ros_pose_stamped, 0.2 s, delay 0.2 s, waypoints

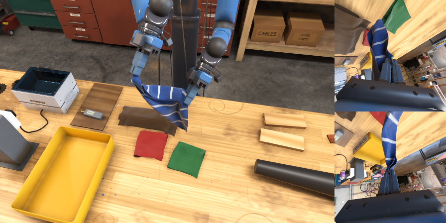R 610 -88 1271, 65 -31 -69, 51 85 10, 2. L 580 82 1112, 64 -41 -66, 76 46 45, 7. Camera 1181 131 1799, -61 -13 -78, -16 99 -4
right_pose: {position: {x: 0.6096, y: -0.0879, z: 1.2708}, orientation: {x: 0.265, y: 0.880, z: -0.058, w: 0.389}}
right_gripper: {position: 0.0023}
left_pose: {position: {x: 0.5804, y: 0.0815, z: 1.1122}, orientation: {x: 0.519, y: 0.747, z: 0.015, w: 0.415}}
left_gripper: {position: 0.0068}

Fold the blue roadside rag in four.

right_pose: {position: {x: 0.6010, y: -0.0896, z: 1.2583}, orientation: {x: 0.182, y: 0.908, z: -0.044, w: 0.374}}
right_gripper: {position: 0.0000}
left_pose: {position: {x: 0.5893, y: 0.1271, z: 1.1586}, orientation: {x: 0.594, y: 0.709, z: 0.126, w: 0.359}}
left_gripper: {position: 0.0063}
